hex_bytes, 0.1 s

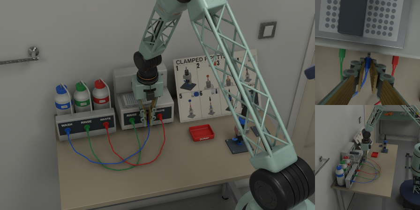R -44 1153 1414, -2 100 8, 97 0 24, 13. Camera 1230, 0 60 80, 100 0 0

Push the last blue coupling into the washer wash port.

832803803800800800FF4
